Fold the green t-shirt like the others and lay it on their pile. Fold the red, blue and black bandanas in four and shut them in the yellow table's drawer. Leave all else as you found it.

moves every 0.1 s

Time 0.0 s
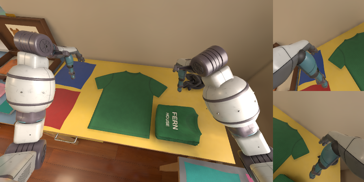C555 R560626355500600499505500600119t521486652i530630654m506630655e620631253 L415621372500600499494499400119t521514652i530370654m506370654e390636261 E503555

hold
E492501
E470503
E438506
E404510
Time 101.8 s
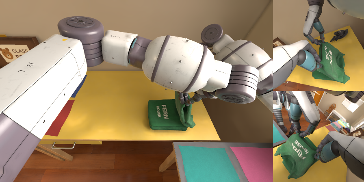C548 R561615365501600499407500463000t525549653i529571654m507562655e637590288 L562615332501600500542500409000t521451654i528431654m507436655e463544333 E500548

R497502500 L497502499500500500500
R498502500
hold
hold
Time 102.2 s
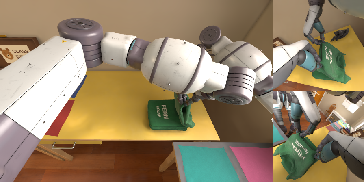C548 R561616365500600500408500462000t525549653i529571654m507562655e637591288 L561616332500600500543500410000t521451654i528431654m507436655e462545333 E500548

hold
hold
hold
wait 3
R501496504 L501496503
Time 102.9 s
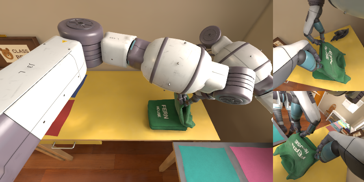C548 R561616365500600500408500462000t525549653i529571654m507562655e637591288 L561616332500600500543500410000t521451654i528431654m507436655e462545333 E500548

R502491508 L502492506
R502488510 L502489508
R501488510 L501488508
R501487509 L500487508
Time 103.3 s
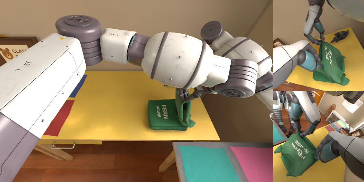C548 R561612368500600500408500462000t525549653i529571654m507562655e635589290 L562611335500600500543500410000t521451654i528431654m507436655e462543333 E500548

R500486507 L500487506
R498486506 L499487504e497485500
R497487505 L498487503e496479500
R497488504 L497488502e498477499
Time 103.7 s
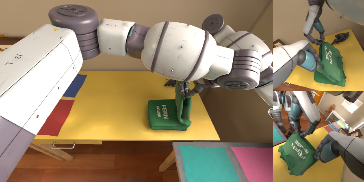C548 R561606370500600500408500462000t525549653i529571654m507562655e634587293 L561606337500600500543500410000t521451654i528431654m507436655e461537333 E500548

R497493502 L497492500e498483499
R498495501 Le499489499
L499499500
hold
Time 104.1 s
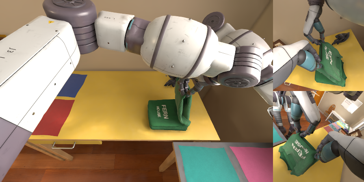C548 R561605370500600500408500462000t525549653i529571654m507562655e633586294 L561605338500600500543500410000t521451654i528431654m507436655e461532333 E500548

hold
R499500501
hold
hold
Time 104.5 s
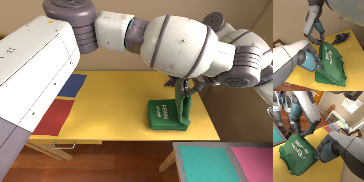C548 R561605370500600500408500462000t525549653i529571654m507562655e633586294 L561605338500600500543500410000t521451654i528431654m507436655e461532333 E500548

hold
hold
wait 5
R498507499500500500500 L498508497500500500500e500497500
R496515497500499500500e501504497 L496516495500499500500e502499500
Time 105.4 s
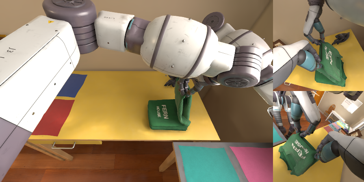C548 R560606370500600500408500462000t525549653i529571654m507562655e634586294 L561606338501600500543500410000t521451654i528431654m507436655e461531333 E500548

R494521495500498500500 L494521493500498500500e502504500
R494520496500498500500 L494520494e498508501
R492521496500498500500 L493521494499499500500e498504501
R491520497 L491520496499498500500e499502500
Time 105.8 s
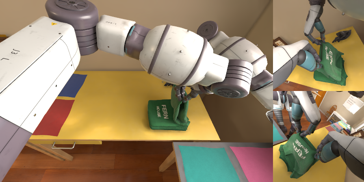C548 R558614368500600500409500459000t525549653i529571654m507562655e633589292 L558614335500600500545500411000t521451654i528431654m507436655e461533333 E500548

R490519497501499500500 L490518496
R489518498501499500500 L489518496500499500500
R487519498500498500500 L487519496
R486517498 L486518497499499500500
